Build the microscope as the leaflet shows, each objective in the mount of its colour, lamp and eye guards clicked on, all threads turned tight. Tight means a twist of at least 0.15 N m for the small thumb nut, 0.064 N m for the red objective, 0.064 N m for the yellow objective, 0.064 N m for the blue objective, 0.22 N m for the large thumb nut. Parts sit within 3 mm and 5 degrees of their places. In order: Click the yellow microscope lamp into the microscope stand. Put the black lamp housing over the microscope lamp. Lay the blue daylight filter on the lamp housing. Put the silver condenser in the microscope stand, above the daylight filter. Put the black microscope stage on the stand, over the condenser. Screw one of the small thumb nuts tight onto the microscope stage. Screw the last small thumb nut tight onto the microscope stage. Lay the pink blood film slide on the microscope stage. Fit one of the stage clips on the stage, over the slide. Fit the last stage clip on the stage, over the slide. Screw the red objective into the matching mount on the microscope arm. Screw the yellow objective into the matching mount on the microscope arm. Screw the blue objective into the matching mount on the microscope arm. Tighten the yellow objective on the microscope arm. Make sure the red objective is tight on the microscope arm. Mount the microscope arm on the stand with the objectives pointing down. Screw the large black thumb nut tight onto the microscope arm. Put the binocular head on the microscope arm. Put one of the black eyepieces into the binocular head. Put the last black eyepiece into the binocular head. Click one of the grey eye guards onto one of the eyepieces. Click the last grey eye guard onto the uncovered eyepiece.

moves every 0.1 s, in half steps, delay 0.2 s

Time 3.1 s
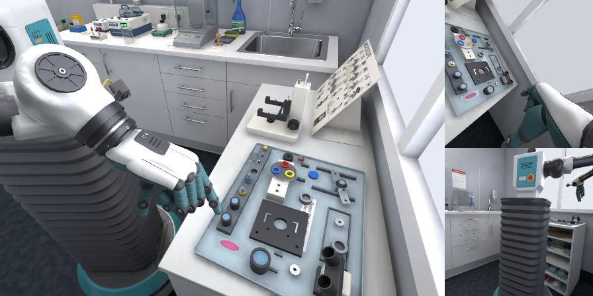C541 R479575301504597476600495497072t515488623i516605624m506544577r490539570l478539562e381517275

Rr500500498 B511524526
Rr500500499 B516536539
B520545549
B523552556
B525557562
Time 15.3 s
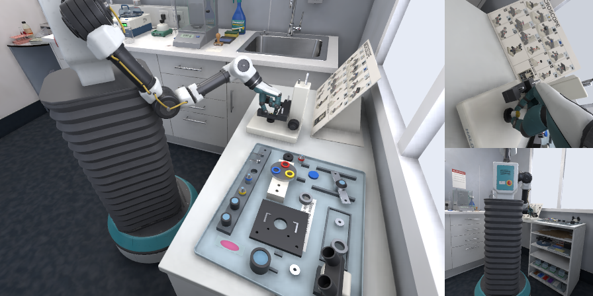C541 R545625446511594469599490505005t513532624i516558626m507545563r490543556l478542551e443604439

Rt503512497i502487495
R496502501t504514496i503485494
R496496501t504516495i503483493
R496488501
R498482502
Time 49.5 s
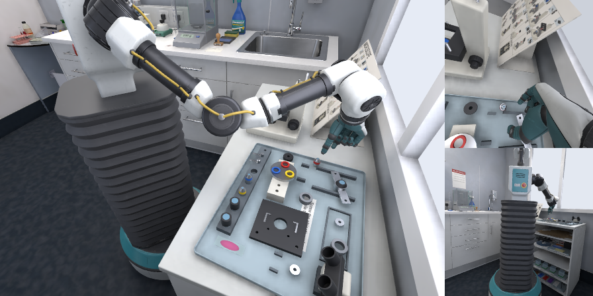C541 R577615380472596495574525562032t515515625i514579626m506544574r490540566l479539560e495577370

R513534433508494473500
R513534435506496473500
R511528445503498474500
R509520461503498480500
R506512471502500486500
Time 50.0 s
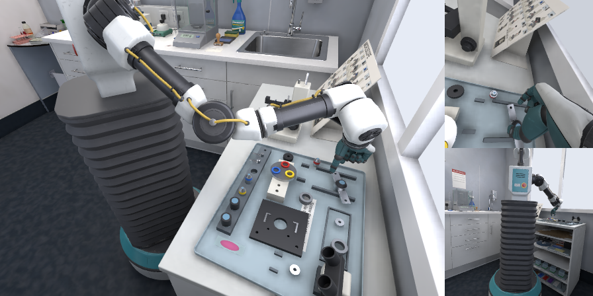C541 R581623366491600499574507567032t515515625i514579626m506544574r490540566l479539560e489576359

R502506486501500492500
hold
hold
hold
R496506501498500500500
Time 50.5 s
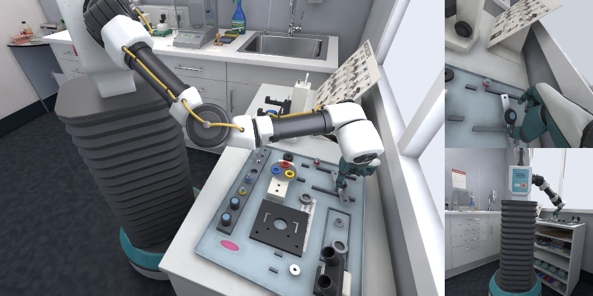C541 R583626361500600501574500567032t515515625i514579626m506544574r490540566l479539560e488575357

R496518499
R496526501
R498524502
R498520502
R496514501
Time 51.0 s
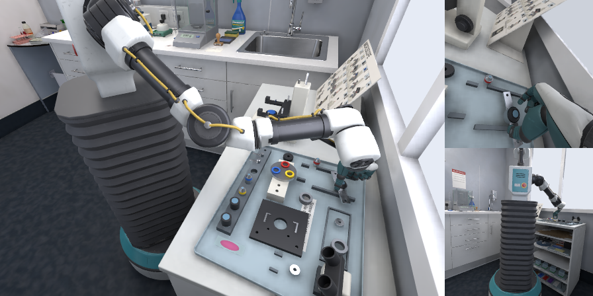C541 R583631360500600500574500567032t515515625i514579626m506544574r490540566l479539560e489576359

R496506501
hold
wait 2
Rt500505500i500494500
hold
Rt500505500i500493500
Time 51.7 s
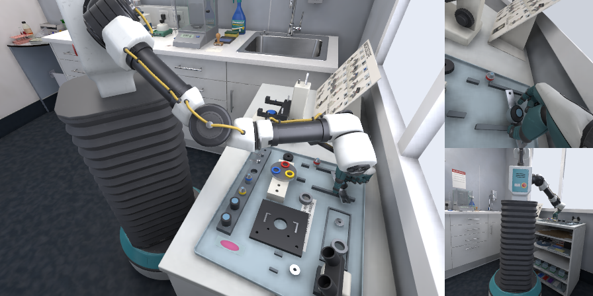C541 R583634361500600500574500567032t515515625i514579626m506544574r490540566l479539560e489577360

Rt500505500i500493500
Rt500505500i500493500
Rt500505499i500492499
Rt500502499i500496499
Rt501509498i502490497m500500499r500500499l500500499
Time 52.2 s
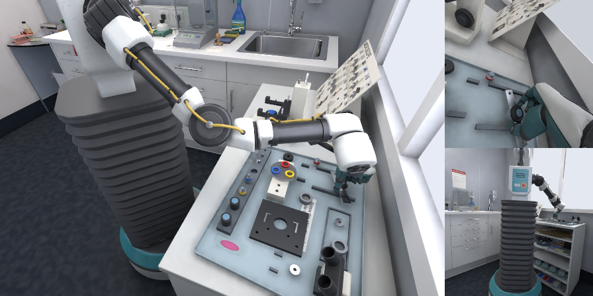C541 R583634360500600500574500567021t515521625i515569626m506544574r490540566l479539560e489577360

Rt501518496i503483495m500500497r500500497l500500497
Rt502524494i504478493l501500497
R496492501m500500497r500500497
R496484501m500500497r500500497l501501498
R496474501i502479493m500500497l500500498
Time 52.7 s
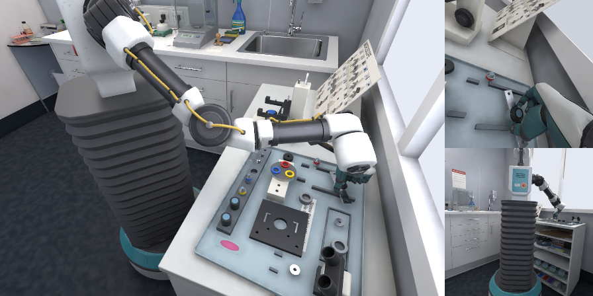C541 R583634360500600500574500567018t515522624i516567625m507544571r490540563l479539557e489577360

R496462501m500500497r500500497l500500498
R496460501m500500497r500500497l500500498
R498466502
R498476502m500500497r499501497l500501498
hold
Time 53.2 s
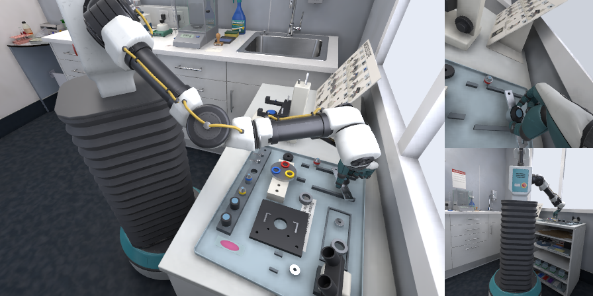C541 R583627361500600500574500567018t515522624i515567625m507544566r491540559l479540554e488575357

hold
R496496501t503523494m500501498r500501499l500501499
hold
hold
R494490499500498498500r500502499
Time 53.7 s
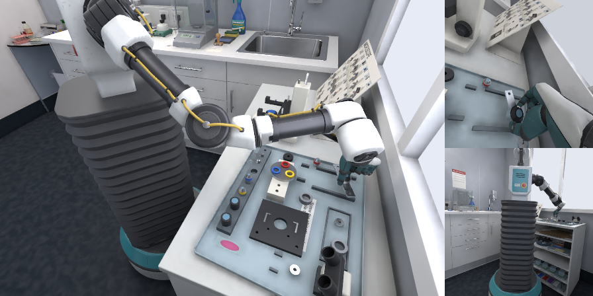C541 R583626361500600500574500567019t515522624i515567625m507545563r490541557l478541552e488575357

R494484499503494496500
R492480499505492497500
R492480501505490497500
R492480499503492496500
R494482499503492496500
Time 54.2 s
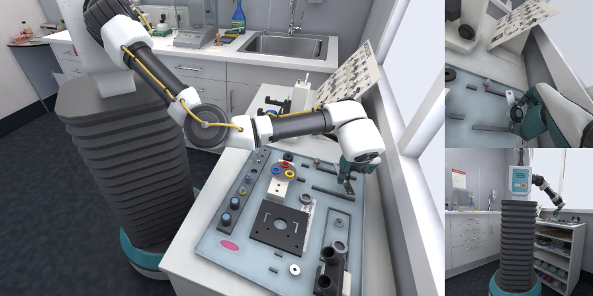C541 R582623360502600502572498570019t516522624i515567625m507545562r490543556l478541551e487574354

R494482499505492497500
R494480499505492497500
R492480499505492497500
R492482501503490496500
R492482501503490496500
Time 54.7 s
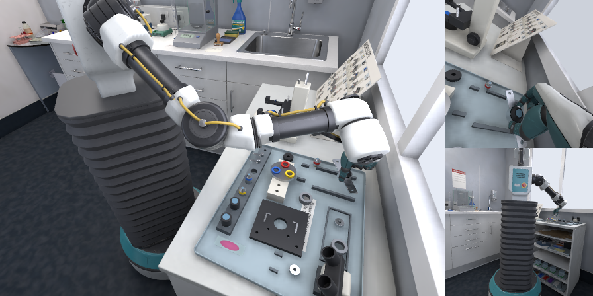C541 R582620360505600505566493575019t516522624i515567625m507545562r490543556l478541551e487571352

R494480499505492497500t501523494
R494480499505492497500
R494480501505492497500
R492482501502492498500
R492482499502492498500
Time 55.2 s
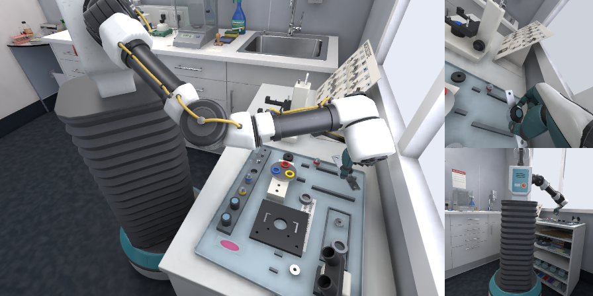C541 R581616360507599509560489580019t516522624i515567625m507545562r490543556l478541551e487569350

R492482499505492497500
R492480499505492497500
R492480499503492496500
R494480501503492496500
R494482501505492497500
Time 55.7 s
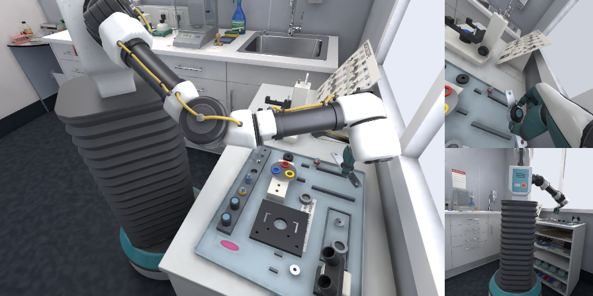C541 R580612359508599512553485583019t515522624i515567625m507545562r490543556l478541551e487567349

R492482499505492497500
R492482499505492497500
R492480499503492496500
R492480501503492496500
R492482501503492496500
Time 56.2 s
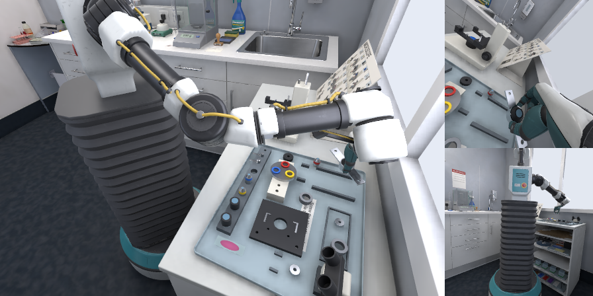C541 R579609359511598517547480586019t515522624i515567625m507545562r490543556l478541551e488565348

R494482501505490497500
R494482499504490499500
R494482501505492497500
R492482501503492496500
R490482499503492496500
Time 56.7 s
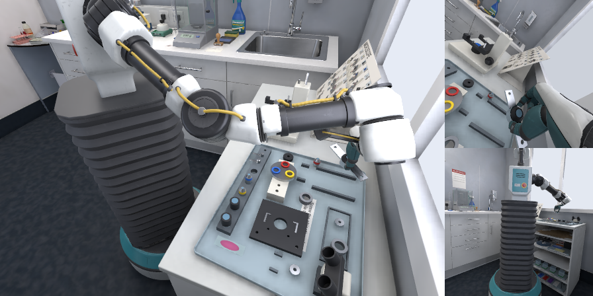C541 R579605359512597520539477589019t515522624i515567625m507545562r490543556l478541551e490562349

R492480501503492496500
R494486501502496498500
hold
hold
hold
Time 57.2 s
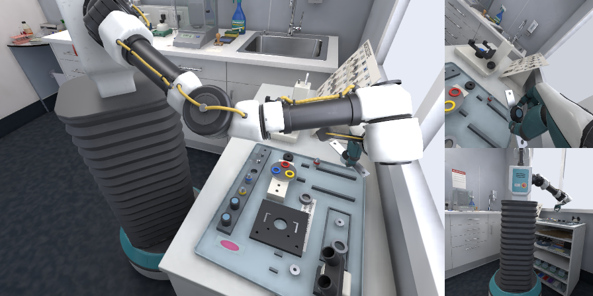C541 R578602358513596523534474590019t515522624i515567625m507545562r490543556l478541551e491561349

hold
hold
R494496503
hold
hold
R494494501
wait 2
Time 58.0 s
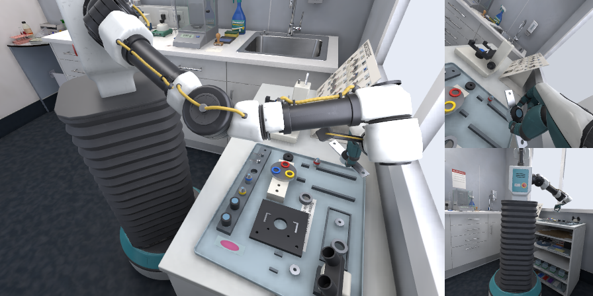C541 R578603359513596523534474590019t515522624i515567625m507545562r490543556l478541551e490561348

R495496524493500507500
R496496546488502516500
R495496566483504522500
R495494570481508522500
R494496562481508518500
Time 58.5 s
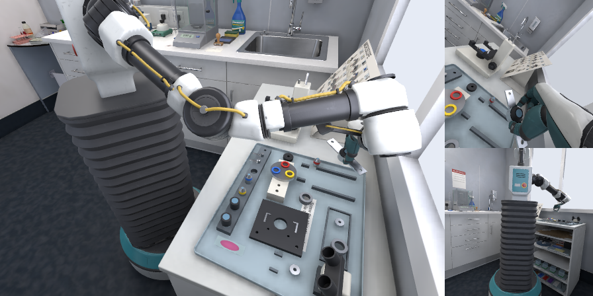C541 R577603364506598518536481591019t515522624i515567625m507545562r490543556l478541551e491564352

R494496544486508512500
R495496522
hold
R496496501
Rt500523494
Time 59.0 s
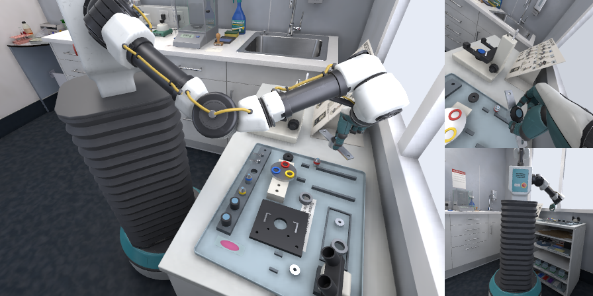C541 R576603375495600507543496590019t515522624i515567625m507545562r490543556l478541551e493568357

hold
hold
hold
B497507500
B491518500
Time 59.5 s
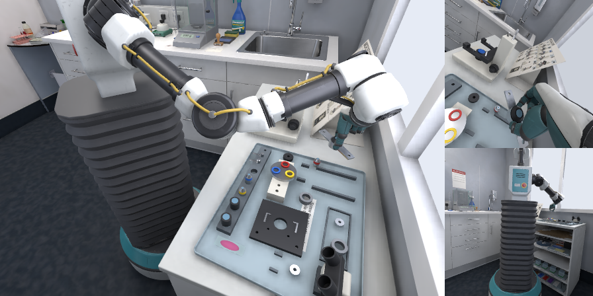C541 R576603375495600507543496590019t514522624i515567625m507545562r490543556l478541551e493568357

B485531501
B481540501
B478546500
Rt503523494 B478546500
B480541501
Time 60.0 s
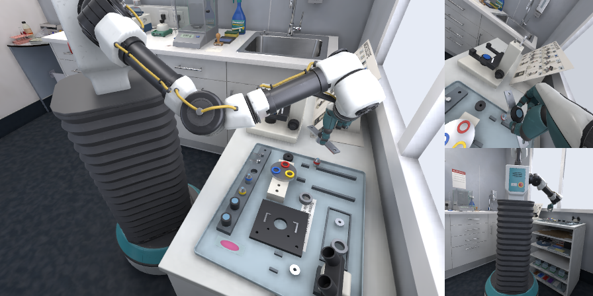C541 R564602385495600507542496591019t514522624i515567625m507545562r490543556l478541551e478569368

B484533501
B489521500
hold
hold
hold
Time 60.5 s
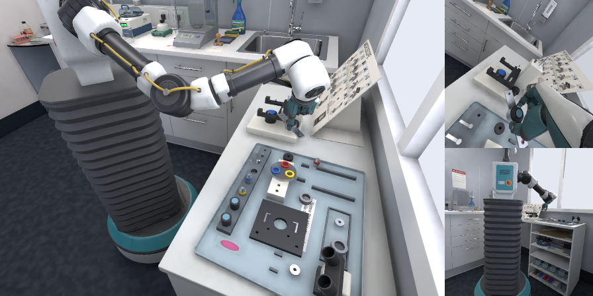C541 R549602398495600507542496591019t515522624i515567625m507545562r490543556l478541551e466568380

hold
hold
hold
hold
hold
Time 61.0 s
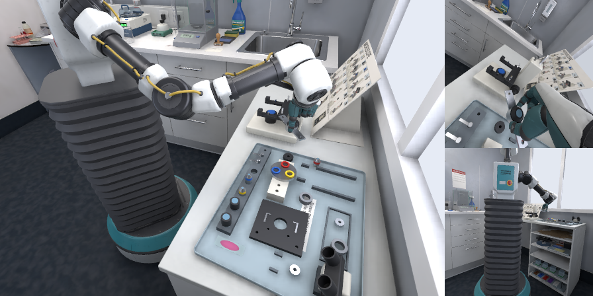C541 R550603398495600507542496591019t515522624i515567625m507545562r490543556l478541551e466569379

hold
hold
hold
R479494521495504503500
R462494545489510505500
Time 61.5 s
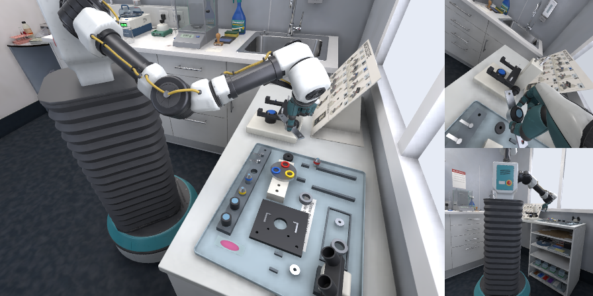C541 R550603398495600507542496591019t515522624i515567625m507545562r490543556l478541551e466568380

R444496571483518506500
R437496590481526507500
R445498612483534506500
R459498624486542500500
R484498621491548495500
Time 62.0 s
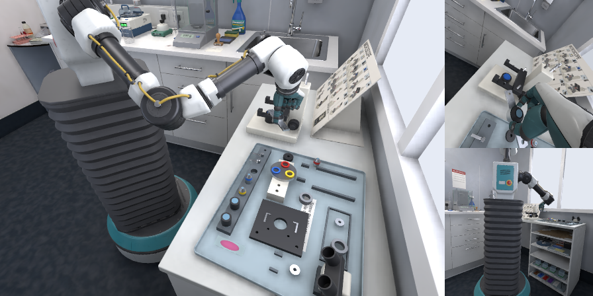C541 R539603412490599496555509583019t515522624i515567625m507545562r490543556l478541551e458579379

R508498608495552489500
R526498588500550488500
R537500570504544486500
R538508548506534489500
R532518529505526491500
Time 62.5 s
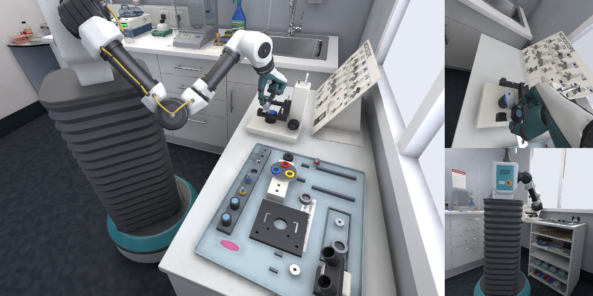C541 R539603440494600495585507553019t515522624i515567625m507545562r490543556l478541551e457595412

R520524515505516495500
R507524507503506496500
R500516502
hold
hold
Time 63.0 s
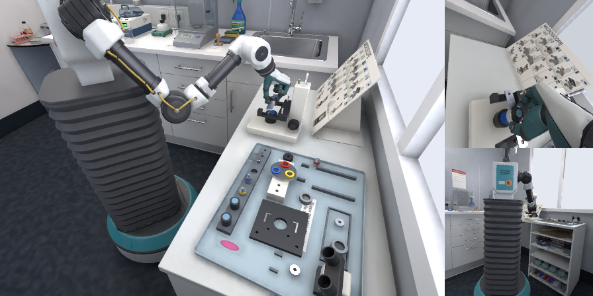C541 R545609445499600500592501539019t515522624i515567625m507545562r490543556l478541551e455598419

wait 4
R498494500
hold
Rt503523493i503480494
R498496502
hold
R498498502500502500500
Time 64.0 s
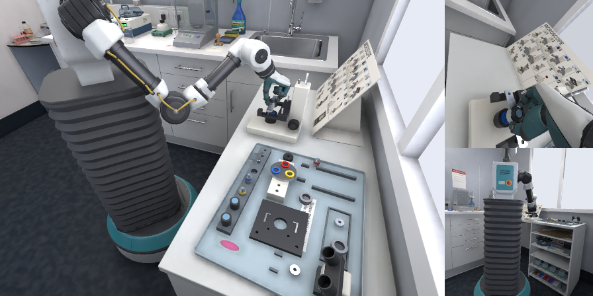C541 R545609445500600500592500539019t515523624i515567625m507545562r490543556l478541551e455598419

R500498502500506502500
R499502504500506502500
R497508504
R498516502500502500500
R498516500
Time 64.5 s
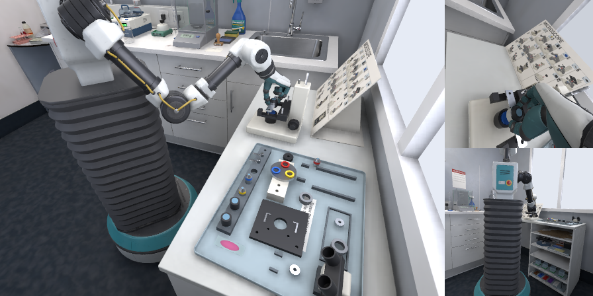C541 R546610446498600500593501536018t516524624i515568626m507545562r490543556l478541551e455598420

R496516499
hold
R498516500t501521494i504478493
hold
hold
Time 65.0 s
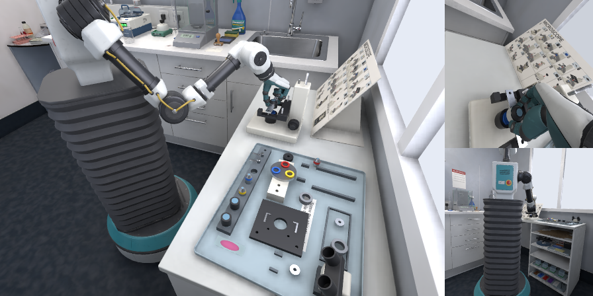C541 R546612446500600500594500535018t516523624i515567625m507545562r490543556l478541551e455598420

R496510499
R496504499
R498500502
R496494501
R494494499
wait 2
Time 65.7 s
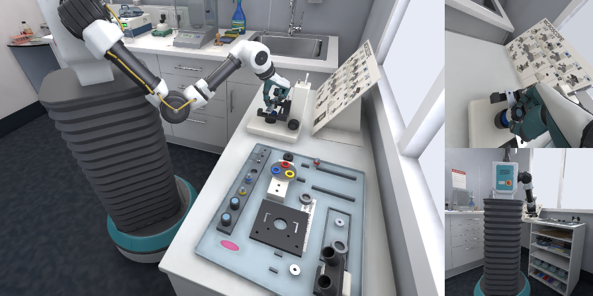C541 R546611446498600500594502535018t516523624i516567625m507545562r490543556l478541551e455598420

R496496499
R496500499
R498506500
R498510502
R498510502
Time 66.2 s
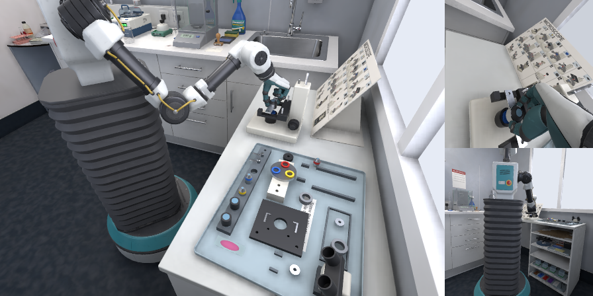C541 R545612445498600500594501535018t516523624i516567625m507545562r490543556l478541551e454598420

R496504501
hold
hold
hold
Rt500511498i501489497
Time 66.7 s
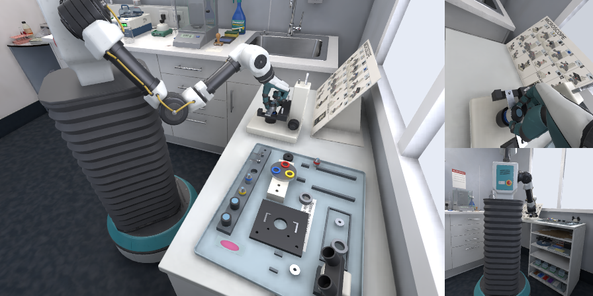C541 R545614445498600500594501535018t516523624i516567625m507545562r490543556l478541551e454599420

Rt500501500i500499500
Rt500498500i500502500
R498494500t500496500i500504500
R498474500t500494500i500508500m500499503r500499502l500499502
R498452498i500508500m500498507r500496504l500499504
R494436481t500498500i500504500m500499509r500499505l500499503
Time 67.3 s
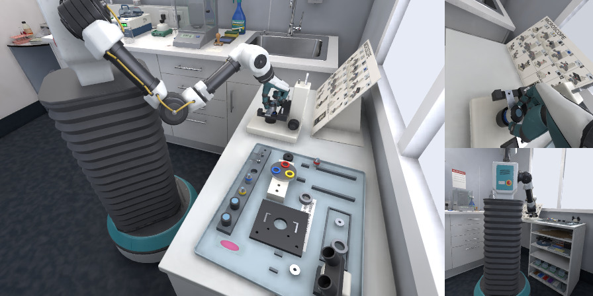C541 R545613445498600500594502535025t515519624i515572626m507545563r490543556l478541552e454598420

R492436455r500499503l501499505
R489450416m500500505r500501504l501499504
R490472384500502502500l501499504
R489492369501508504500r500500503l500500502
R492502368501518508500l500500501
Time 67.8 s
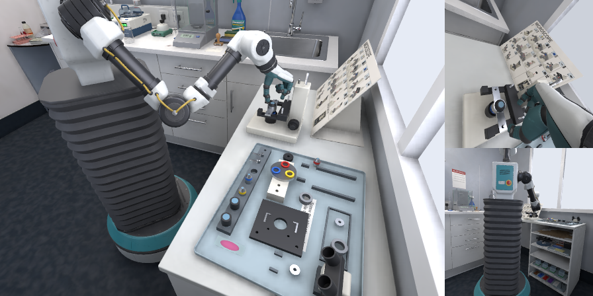C541 R544601430498600500594502535029t515517624i515577626m507543573r490541563l479539558e457592400

R493510372501526510500r500500502
R495516370498532512500r500499502
R495522370499534510500
R498528368499534508500
R498532368499532504500
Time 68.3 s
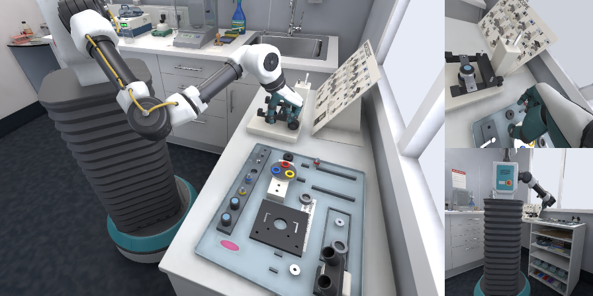C541 R542604396490599501599510513029t515517624i515577626m507543574r490540566l478539559e449574367

R497536370498532500500
R495538374496532497500
R495542376496532497500
R496544378497530494500
R496550380495528491500
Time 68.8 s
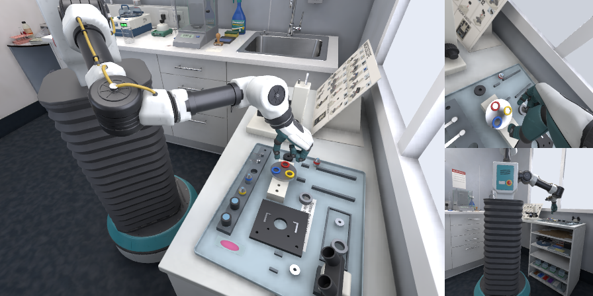C541 R542614363489599503598511485029t515517624i515577626m507543574r490540566l479539559e443556353

R495550384493526491500
R494548396495522491500
R495540419495518491500
R495532435495514493500
R496522457497510495500
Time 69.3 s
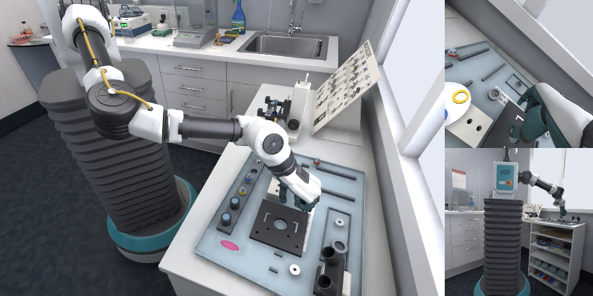C541 R542627334497600502593503464029t515517624i515577626m507543574r490540566l479539559e441562355

R497512475497506495500
R497504490498504498500
hold
hold
hold
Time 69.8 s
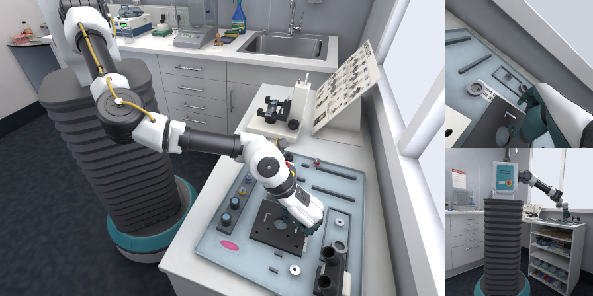C541 R542631327500600500591500459029t515517624i515577626m507543574r490540566l479539559e442566357

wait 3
R497494504
hold
hold
R495496503
hold
Rt500494501i500506500
Rt500492501i500508500
R498498502t500493500
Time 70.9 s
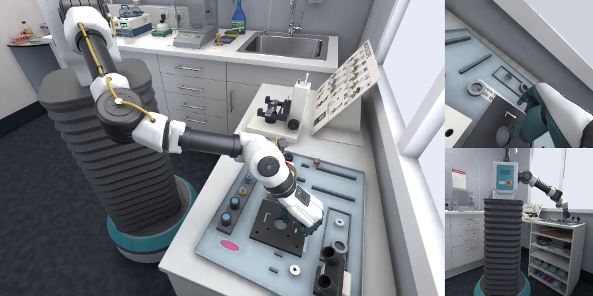C541 R542631327500600500591500459029t515517624i515577626m507543574r490540566l479539559e442566357

R497510504
R495522503
R495524503
R497518504
R497508504498498498500
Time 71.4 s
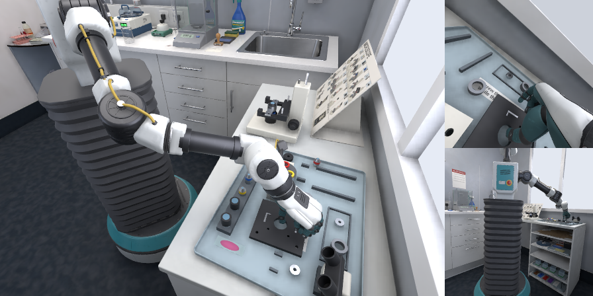C541 R542634328500600500591501459040t515509624i515584626m507543574r490540566l479539559e443570360

hold
hold
hold
Rt500506500i500496500
hold
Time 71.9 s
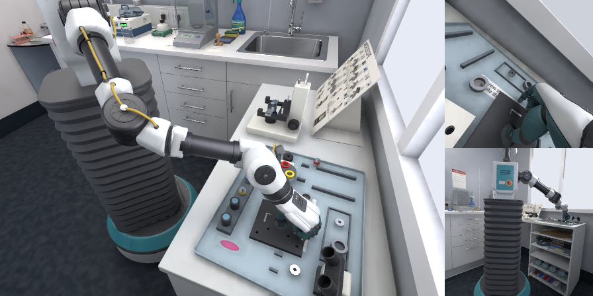C541 R542637328500600500591499460040t515509624i515585626m507543574r490540566l479539559e443571360

Ri500496500
Rt500504500i500495500
hold
Rt500503500i500495500
Rt500503500i500495500
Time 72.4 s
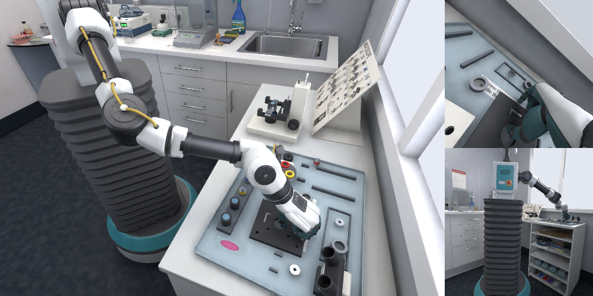C541 R542637328500600500591499459031t515516624i515580626m507543574r490540566l479539559e443571360

Rt500504500i500495500
Rt500499500i500494500
Rt500506499i500493499
Rt502522495i503477494m500500498r500500498l500500498
Rt504537488i505464487m500500497r500500497l501500497
Rt504541485i506460484m500500497
R495488503t504542485i506460484m500500497r500500497l501501497
R496478501m500500497r500500497
R498462502m500500497l500500498
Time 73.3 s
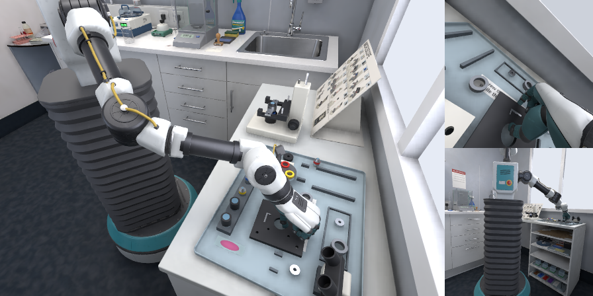C541 R542637328501600500591499459025t515519624i515575625m507543571r490540563l479539557e442570360

R498452502t504542484m500500497r500500497l500500498
R497452504
R497462504m500500497r500501497l500501498
R497478504
hold
